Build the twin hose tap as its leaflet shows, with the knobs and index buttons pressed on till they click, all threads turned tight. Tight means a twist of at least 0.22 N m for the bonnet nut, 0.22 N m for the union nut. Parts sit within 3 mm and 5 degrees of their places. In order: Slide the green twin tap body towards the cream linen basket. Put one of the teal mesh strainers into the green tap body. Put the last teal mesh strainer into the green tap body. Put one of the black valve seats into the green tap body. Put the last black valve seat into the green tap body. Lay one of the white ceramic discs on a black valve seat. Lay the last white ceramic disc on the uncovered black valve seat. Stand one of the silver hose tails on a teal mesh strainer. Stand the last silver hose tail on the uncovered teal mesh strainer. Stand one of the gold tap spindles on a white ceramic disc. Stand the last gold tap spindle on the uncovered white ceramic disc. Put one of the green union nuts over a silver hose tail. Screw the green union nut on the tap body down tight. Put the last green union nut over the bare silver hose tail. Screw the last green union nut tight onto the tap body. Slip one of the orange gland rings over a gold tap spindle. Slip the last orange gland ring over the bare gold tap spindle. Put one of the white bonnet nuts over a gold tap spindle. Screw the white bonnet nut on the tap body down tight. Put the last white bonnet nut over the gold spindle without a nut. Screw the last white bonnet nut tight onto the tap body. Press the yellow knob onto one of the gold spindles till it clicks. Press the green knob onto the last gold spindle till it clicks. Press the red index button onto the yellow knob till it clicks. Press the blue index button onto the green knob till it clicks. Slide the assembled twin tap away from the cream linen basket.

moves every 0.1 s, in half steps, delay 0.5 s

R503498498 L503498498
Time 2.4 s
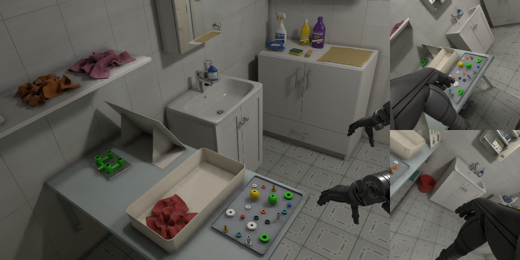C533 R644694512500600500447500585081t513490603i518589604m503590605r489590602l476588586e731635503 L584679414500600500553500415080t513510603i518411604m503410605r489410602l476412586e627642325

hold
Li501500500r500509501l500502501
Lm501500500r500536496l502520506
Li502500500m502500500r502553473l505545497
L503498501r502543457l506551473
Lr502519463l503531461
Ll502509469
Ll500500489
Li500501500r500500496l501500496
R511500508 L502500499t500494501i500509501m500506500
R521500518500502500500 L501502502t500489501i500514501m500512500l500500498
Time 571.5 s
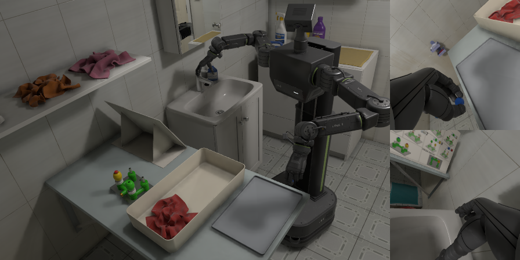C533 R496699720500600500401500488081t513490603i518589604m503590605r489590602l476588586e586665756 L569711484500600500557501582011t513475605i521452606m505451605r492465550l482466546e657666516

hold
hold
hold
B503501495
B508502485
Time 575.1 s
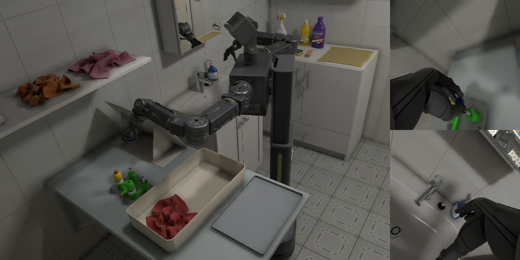C533 R540699764500600500428500569081t513490603i518589604m503590605r489590602l476588586e625666717 L403700558500600500600500508010t513475604i521452606m506451605r492465550l482466545e483662510

L498526379500464500500
L497530383498464500500
L498536396498466500500
L497542412498470502500
L499548434500474502500
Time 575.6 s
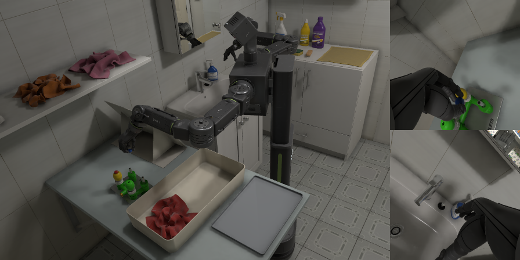C533 R540699764500600500428500569081t513490603i518589604m503590605r489590602l476588586e625666717 L402703542500600500597500525010t513475604i521452606m506451605r492465550l482466545e488663507

L499550453500478502500
L502546472500484500500
L503538484498490500500
L502524492
hold
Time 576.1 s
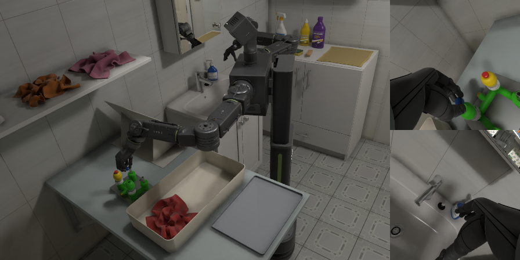C533 R540699764500600500428500569081t513490603i518589604m503590605r489590602l476588586e625666717 L401710520500600500588500547010t513475604i521452606m506451605r492465550l482466545e493665504

L502502500
hold
hold
hold
hold
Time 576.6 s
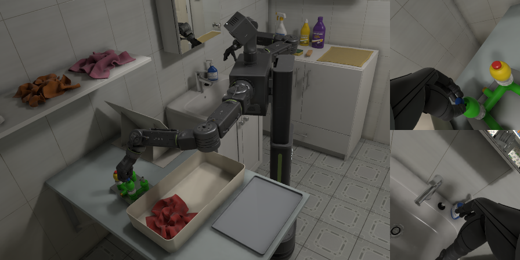C533 R540699764500600500428500569081t513490603i518589604m503590605r489590602l476588586e625666717 L401718515500600500583500555010t513475604i521452606m506451605r492465550l482466545e493666504

hold
L502498502
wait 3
L502502500
L502506500
L502510500
L502510500
L502508500
L502506500
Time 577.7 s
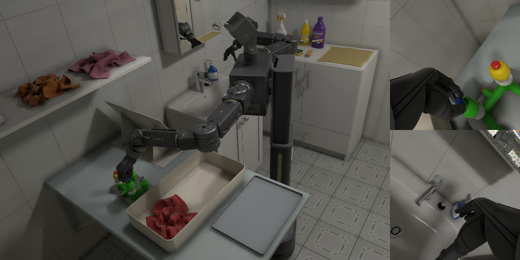C533 R540699764500600500428500569081t513490603i518589604m503590605r489590602l476588586e625666717 L401719515500600499583500555010t513475604i521452606m506451605r492465550l482466545e492667504

hold
hold
Lt500493498
hold
hold
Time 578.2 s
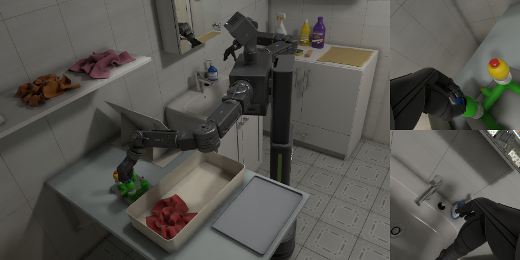C533 R540699764500600500428500569081t513490603i518589604m503590605r489590602l476588586e625666717 L401720515500600499583500555010t513475604i521452606m506451605r492465550l482466545e492667504

Lt500497499i499502499m500502499
L502498500t501500500i500499500m500501500
L502496500t501501500m500499500
L502492500t501502500i500498500m500498500
L500486498t500502500i500498500m500498500
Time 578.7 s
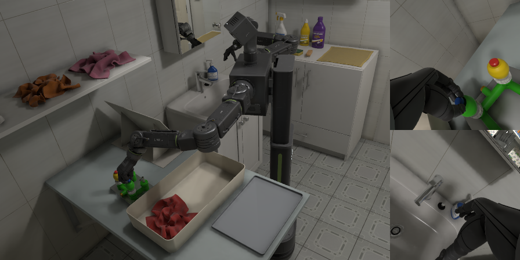C533 R540699764500600500428500569081t513490603i518589604m503590605r489590602l476588586e625666717 L401721515500600499583500555010t513474604i521452606m506451605r492465550l482466545e492667504

L497484495t500503500i500497500m500497500
L492486490t500504500i500492500m500494500r500500502l500500501
L484492487t500502500r500501504l500500502
L483498484t499500500i499496500l500501504
L486502487t500499500
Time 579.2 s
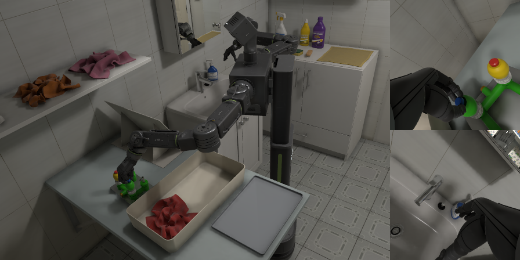C533 R540699764500600500428500569081t513490603i518589604m503590605r489590602l476588586e625666717 L401720515500600499583500555013t513476604i521451606m506449606r492465550l482466545e492667504

L492506490r500500502l500501502
L497508495l501501502
L500510498l500500501
L502512498l500500501
L500512498t499499500
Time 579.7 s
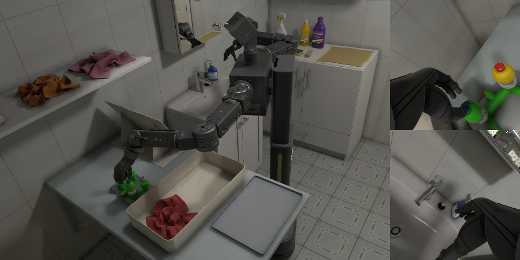C533 R540699764500600500428500569081t513490603i518589604m503590605r489590602l476588586e625666717 L399718514500600500583500555024t513479604i521443606m506443606r492466553l482466547e491667505

L500512498
hold
Lt499499501
hold
hold
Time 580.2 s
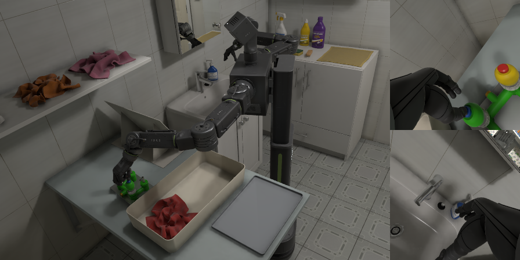C533 R540699764500600500428500569081t513490603i518589604m503590605r489590602l476588586e625665717 L398719513500600500583500555024t513479604i520443606m506443606r492466555l482467550e490667505

Lt499499500
hold
L502504498t499504500i500496500m500496500
L508488500500500500500t500511500i500490500m500490500
L520480504t500515500i500490500m500490500
L535480507500500502500t500513499
L557488511500502502500t500504500
L576496515500502502500t500499500
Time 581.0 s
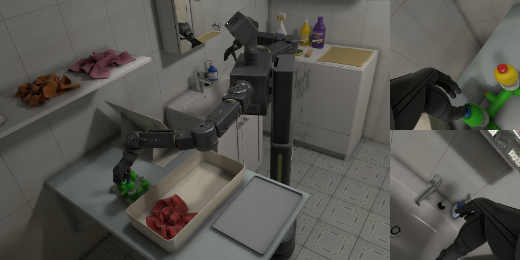C533 R540700764500600500428500569081t513490603i518589604m503590605r489590602l476588586e625665717 L398719513500600500583500555023t513478605i520443606m506442606r492466555l482467550e490667505

L586506519500502502500
L581512522500502502500
L568532526500502502500
L549556528
L530576524
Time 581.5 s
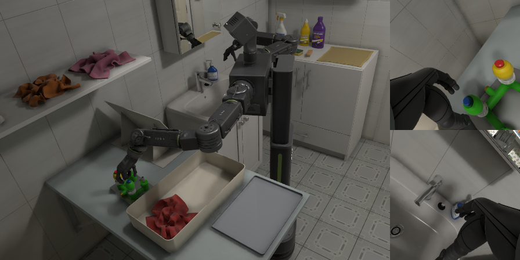C533 R540699764500600500428500569081t513490603i518589604m503590605r489590602l476588586e624666717 L404717514499600499584501555047t512492604i520432606m506432606r492466555l482467550e495666502

L511586515
L503584507
L498578500
L500568498
L500556500
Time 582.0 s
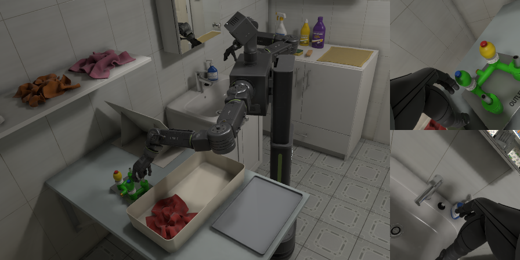C533 R540699764500600500428500569081t513490603i518589604m503590605r489590602l476588586e625665717 L418723519497600499584503554045t512490605i520432606m506432606r492466555l482467550e506666498

L502542500
L502530500
L502518500
hold
hold
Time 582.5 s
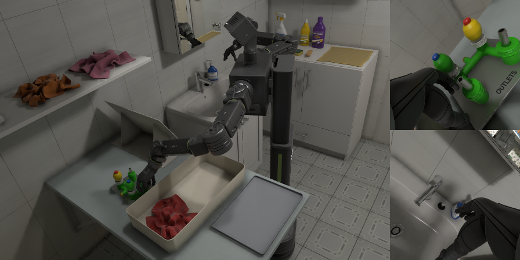C533 R540699764500600500428500569081t513490603i518589604m503590605r489590602l476588586e625666717 L419740520498600499584502554045t512490605i520432606m506432606r492466555l482467550e502668499

hold
L498500502
L493498505
L487498512
L482498517
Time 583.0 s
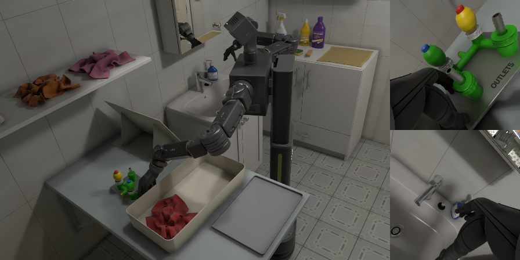C533 R540699764500600500428500569081t513490603i518589604m503590605r489590602l476588586e625666717 L419745520498600499584502554045t512490605i520432606m506432606r492466555l482467550e500669500

L477498524500502500500
L469500531
L462500539i502496500
L454500546i504494500
L449500549i505493500
L449502551i507493500m501499499
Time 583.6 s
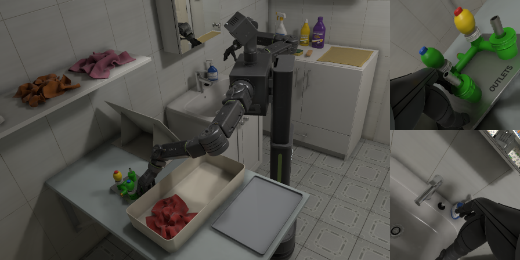C533 R540699763500600500427500569081t513490603i518589604m503590605r489590602l476588586e624665717 L417745521498600499584502554044t512490605i518434606m506432606r492466555l482467550e498670501

L451502549i508492500
L456502546i509492500
L462502539i510492500
L471502533i510493500m500501500
Li510493500
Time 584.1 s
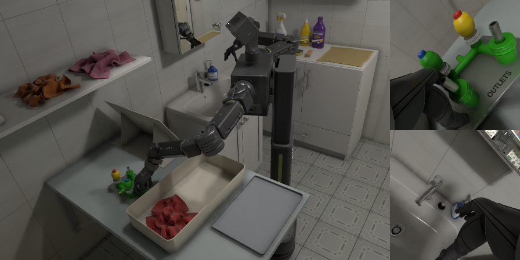C533 R541699763499600500427500569081t513490603i518589604m503590605r489590602l476588586e624665717 L412744525497600499583503556043t512490605i514436605m505432606r492466555l482467550e492671504

Li510493500
Li510494500
Li510495500
Li510495500
hold
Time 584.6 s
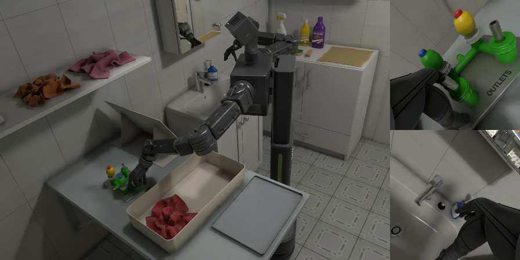C533 R540699763500600500428500569081t513490603i518589604m503590605r489590602l476588586e624665717 L406745531497600499583503556045t512490605i516433605m505431605r492466555l482467550e486673508

Li508496500
Li506497500
L499500506500508498500t500499500i500500501
L508500491500516498500t500494500i498503500m500502500r500500499l501500499
L516498481500528498500i498504500m500503500r500500497l501500498
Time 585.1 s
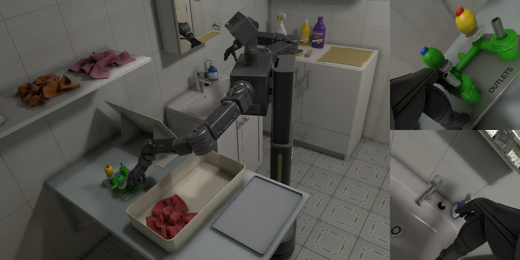C533 R540699763500600500428500569081t513490603i518589604m503590605r489590602l476588586e625666717 L405745532497600499583503555046t512490605i521431605m505432605r492466555l482467550e485673509

L520498471500538498500t500494500
L519496465502546498500t500495499i500504500m500504500l500500498
L518496463502548498500t500495499i500504500m500504500r500500498l500500498
L512496462502550498500t500503500i500501500m500501500r500500502l500500502
L507498463500550498500l500501502
L503498464500550498500
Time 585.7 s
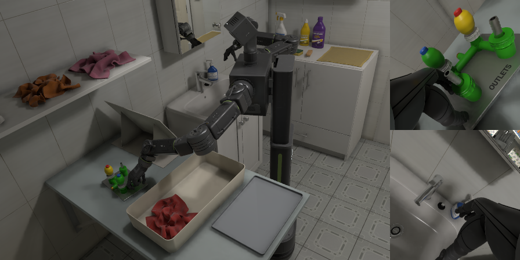C533 R540699764500600500428500569081t513490603i518589604m503590605r489590602l476588586e625666717 L405745532498600499587502549040t512486605i520433605m505433605r492466554l482467549e487673507

L500498467500548498500r500500502l500500501
L500498467500548500500r500500501
L500498471500550500500
L499498473500550500500
L500500478500550500500
